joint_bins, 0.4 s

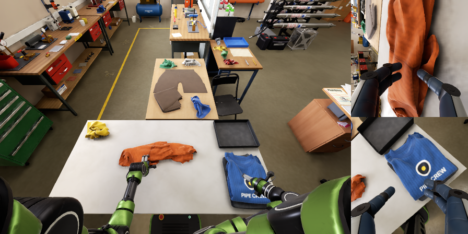R joints 71 -24 126 53 -106 62, 281 -409 262, 38 -15 -91, -60 -80 -11, 60, tips 0 -39 145, 12 38 146, -12 38 146. L joints 0 -11 79 6 -58 3, 479 211 49, 76 0 -64, -64 -14 -76, 31, tips 0 24 146, 12 -24 147, -12 -23 146. Torso joints 843. Base. Head 0 52. Camera 107 0 1042, 62 0 -78, 0 -100 0

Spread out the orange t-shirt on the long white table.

128 128 128 128 128 128 122 128 128 128 128 128 128 128 128 128 128 129 127 128 128 128 50 128 124 128 128 132 128 128 131 128 128 128 128 128 128 128
